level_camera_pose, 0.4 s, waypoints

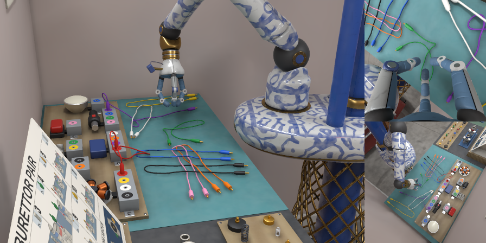R -29 565 1428, 5 91 -41, -17 41 90, 23, tips 0 -20 145, 17 10 145, -16 9 145. Base. Camera 1476, 0 41 91, 100 -1 0
R493641607505591459483541590023t500500500i500500500m500500500 B500500500

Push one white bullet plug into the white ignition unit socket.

R469648601483570431516571568016t500504500i496498499m504498499
